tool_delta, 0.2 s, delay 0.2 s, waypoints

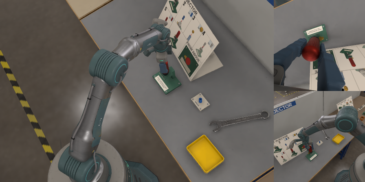R -103 1511 832, 0 100 0, 5 0 100, 39. Base. Camera 1680, -14 90 41, 99 16 0

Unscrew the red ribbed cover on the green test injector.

R515492499500500397461 B499500500
